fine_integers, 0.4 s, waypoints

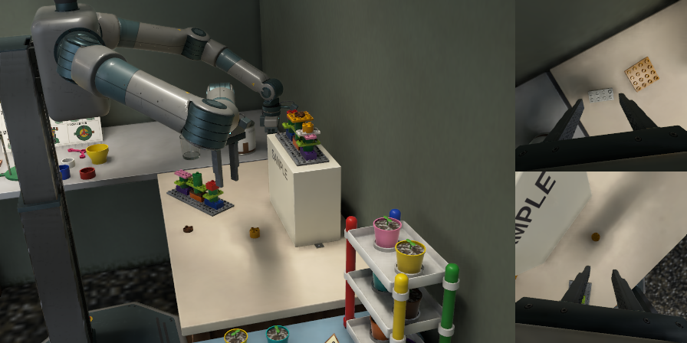R 431 -249 178, 0 0 -100, -89 -46 0, 48. L 702 167 50, 0 0 -100, -37 -93 0, 80. Base. Camera 109 -1808 911, 24 88 -41, 96 -28 -5
43052,-24862,17826,-26808,16320,16,4814,70239,16694,5025,-30836,5878,28,7960,0,0,0

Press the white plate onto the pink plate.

43057,-24864,17823,-26818,16327,-3,4815,70411,16653,1449,-30886,5739,-53,7960,11,-7,-2
